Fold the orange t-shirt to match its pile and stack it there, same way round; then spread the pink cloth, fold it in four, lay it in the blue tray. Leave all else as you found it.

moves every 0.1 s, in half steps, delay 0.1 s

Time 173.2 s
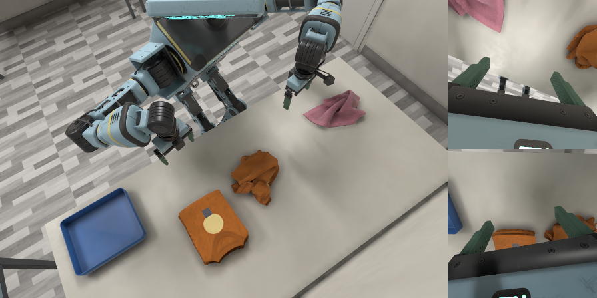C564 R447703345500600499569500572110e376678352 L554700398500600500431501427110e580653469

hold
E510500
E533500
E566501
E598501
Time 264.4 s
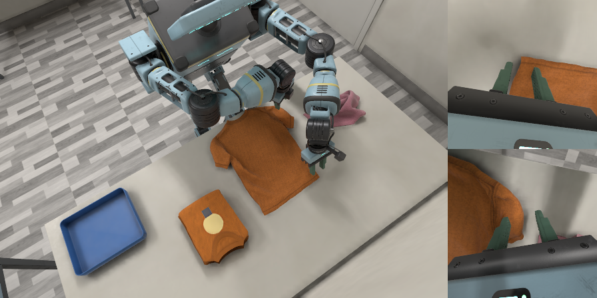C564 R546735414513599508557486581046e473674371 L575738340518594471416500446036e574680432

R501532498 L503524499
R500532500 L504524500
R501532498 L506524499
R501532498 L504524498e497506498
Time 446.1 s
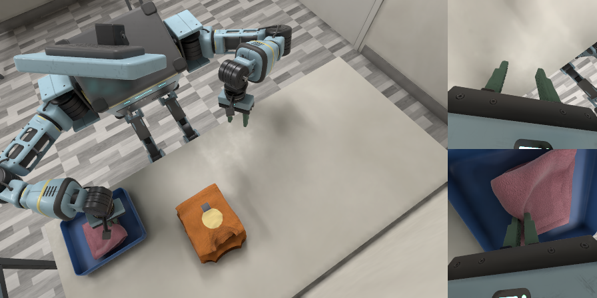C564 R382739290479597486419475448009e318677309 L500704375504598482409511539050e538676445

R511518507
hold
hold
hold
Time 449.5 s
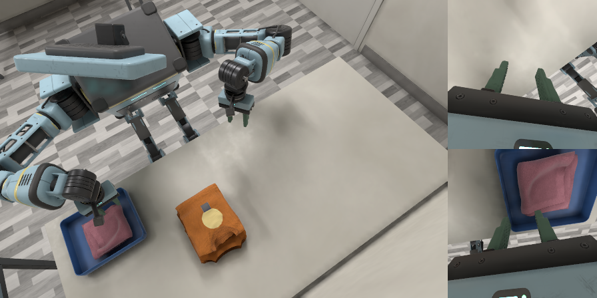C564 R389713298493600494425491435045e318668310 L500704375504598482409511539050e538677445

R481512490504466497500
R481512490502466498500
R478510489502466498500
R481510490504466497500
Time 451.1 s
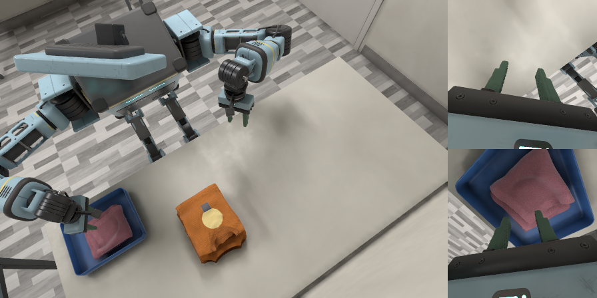C564 R371724289500600500521500402045e301677318 L500704375504598482409511539050e538677445

R481522492500466500500
R481522492500466498500
R483520490500466498500
R483522490500466500500
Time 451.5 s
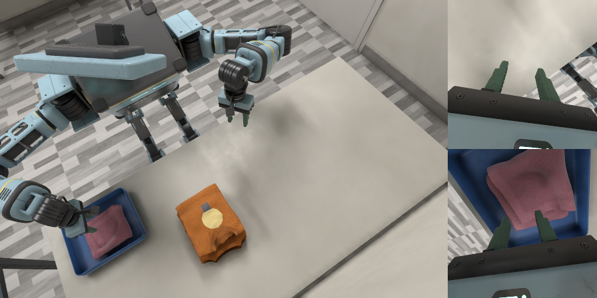C564 R367729287500600500545500411045e298679320 L500704375504598482409511539050e538677445

R481522490500466500500
R483520490500468500500
R489512495500480500500
R496504499
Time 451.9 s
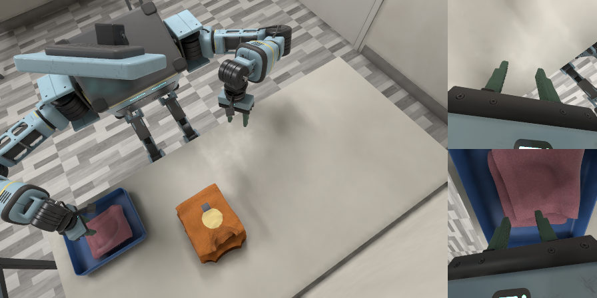C564 R363734285500600500566500425045e295681322 L500704375504598482409511539050e538677445

hold
hold
R496508501
R494516503
R492520503
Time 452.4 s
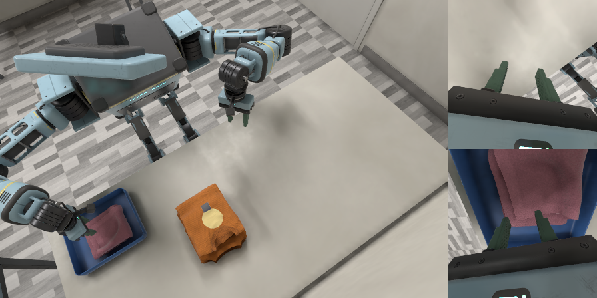C564 R362735285500600500566500425045e295681323 L500704375504598482409511539050e538677445

R492522503
R494522503
R496522503
R496522501
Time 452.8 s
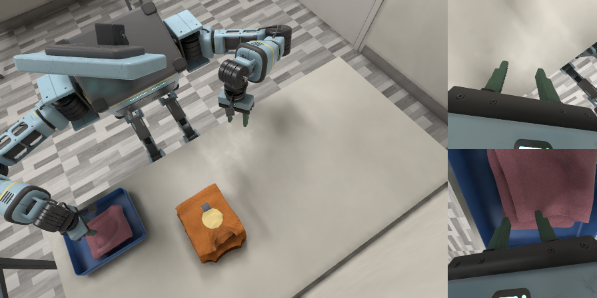C564 R361739286500600500566500425045e294683324 L500704375504598482409511539050e538677445

R498520500
R500512500
hold
hold
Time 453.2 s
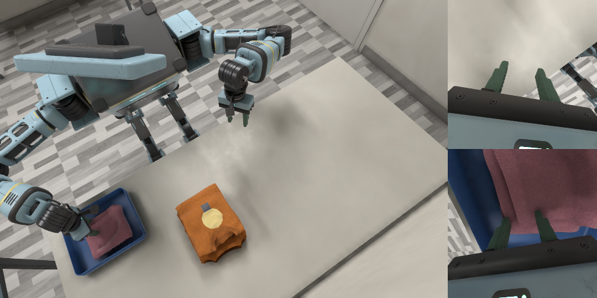C564 R360743286500600500566500425045e293683324 L500704375504598482409511539050e538677445

R502500498500500500495
R505502495e503494496
R505502493500500500495e505494495
R505500493500500500495e505496495
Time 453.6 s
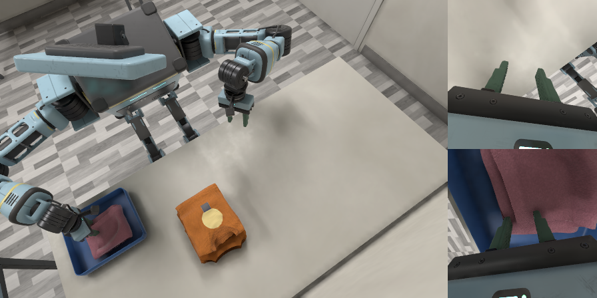C564 R361743285500600500566500425039e294683323 L500704375504598482409511539050e538677445

R505502495
R505502495500500500495
R505502495
R505502495500500500495
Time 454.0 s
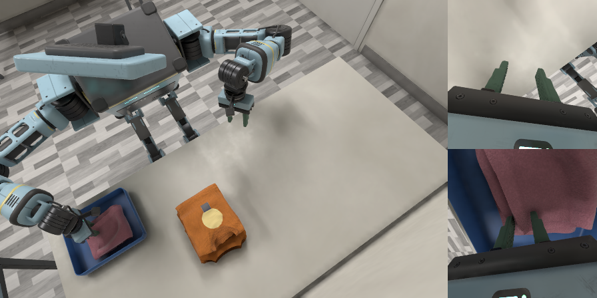C564 R362743284500600500566500425030e295682322 L500704375504598482409511539050e538677445

R505502493
R505502493500500500495
R505502495
R503502496500500500495
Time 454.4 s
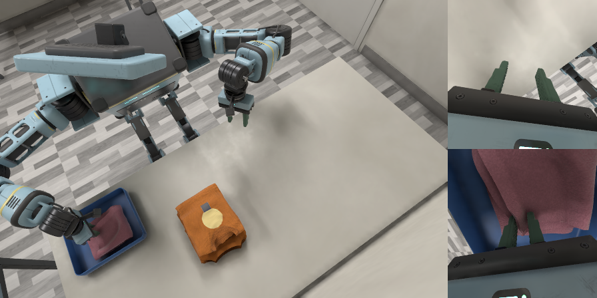C564 R363743283500600500566500425019e296682321 L500704375504598482409511539050e538677445

hold
R502502498500500500495
hold
R500502500500500500497
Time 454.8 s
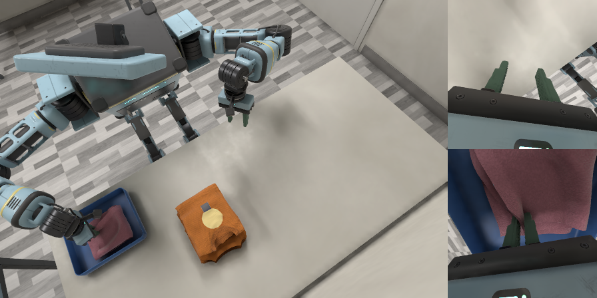C564 R364743282500600500566500425010e297682321 L500704375504598482409511539050e538677445

R498500500500500500495
R496496503
R492492503
R488492504500502500500
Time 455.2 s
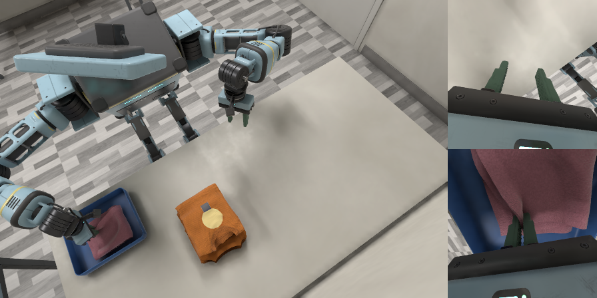C564 R363743283500600500566500425006e297682321 L500704375504598482409511539050e538677445

R487496506500504500500
R487500506500506500500
R486502504500506500500
R486502504500506500500
